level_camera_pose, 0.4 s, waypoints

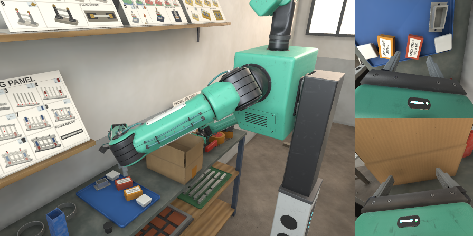R 70 754 1324, -59 22 -77, -79 0 61, 110. L -263 718 1050, 0 100 -1, -46 1 89, 69. Base. Camera 1619, 0 39 92, 100 -1 0
R517688581441522423421500561110 L434679512500600499454501589069 B500500500

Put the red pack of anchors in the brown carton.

L434697512500600499453501588069
